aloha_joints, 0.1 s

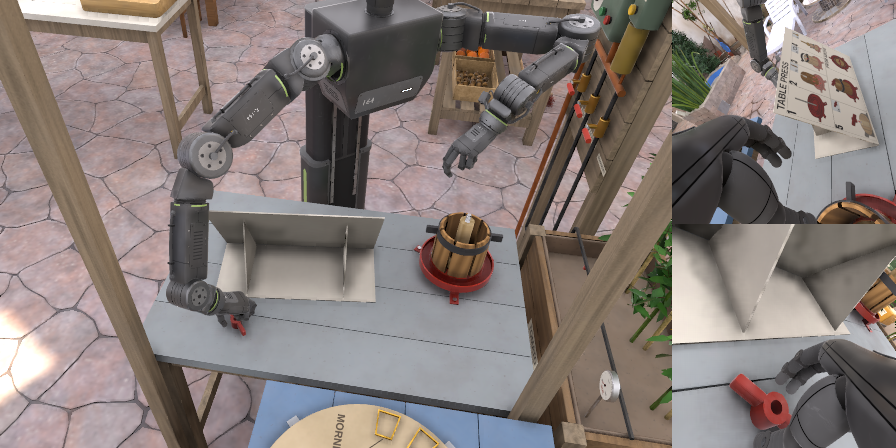R joints 44 71 -106 52 157 -64 -149, 273 -520 789, 0 0 -100, -4 100 0, 46, tips 13 10 105, 20 68 105, 5 68 105, -8 34 55, -18 33 50. L joints 96 48 -100 128 102 -48 -20, 362 44 1098, 0 0 -100, 7 100 0, 52, tips 13 -6 105, 20 -71 105, 6 -71 105, -8 -34 56, -18 -33 50. Torso joints 830. Base. Camera 1026 -733 1837, -60 40 -69, 52 85 3
[1.683, 0.838, -1.747, 2.229, 1.775, -0.834, -0.344, 0.65, 0.013, -0.006, 0.105, 0.020, -0.071, 0.105, 0.006, -0.071, 0.105, -0.008, -0.034, 0.056, -0.018, -0.033, 0.050, 0.764, 1.241, -1.846, 0.911, 2.737, -1.121, -2.598, 0.57, 0.013, 0.010, 0.105, 0.020, 0.068, 0.105, 0.005, 0.068, 0.105, -0.008, 0.034, 0.055, -0.018, 0.033, 0.050, 0.830, 0.000, 0.000, 0.000]

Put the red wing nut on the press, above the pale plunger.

[1.683, 0.840, -1.747, 2.230, 1.774, -0.833, -0.343, 0.65, 0.013, -0.006, 0.105, 0.020, -0.071, 0.105, 0.006, -0.071, 0.105, -0.008, -0.034, 0.055, -0.017, -0.033, 0.050, 0.711, 1.204, -1.811, 0.857, 2.753, -1.125, -2.618, 0.57, 0.013, 0.010, 0.105, 0.020, 0.068, 0.105, 0.005, 0.068, 0.105, -0.008, 0.034, 0.056, -0.018, 0.032, 0.049, 0.830, 0.000, 0.000, 0.000]
